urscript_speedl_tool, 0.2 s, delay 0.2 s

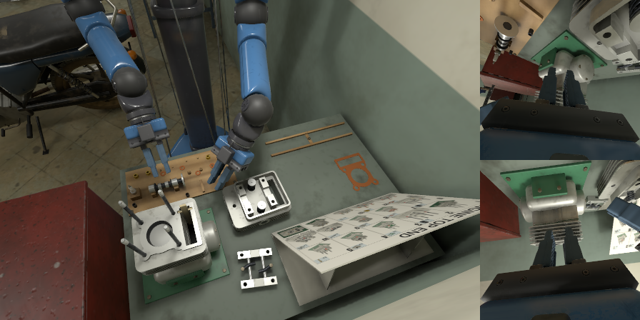R -196 533 314, 30 62 -73, 92 2 40, 20. L -61 590 311, -47 74 -48, 75 5 -66, 17. Base. Camera 714, 0 84 54, 100 -1 0

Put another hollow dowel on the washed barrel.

speedl(in_tool([0.144, -0.044, -0.068, -0.17, 0.64, -0.11]), a=5) # right
rq_move(201) # right
speedl(in_tool([-0.001, -0.130, 0.151, 0.35, -0.33, 0.45]), a=5) # left
rq_move(209) # left
set_base([0.000, 0.000, 0.00])
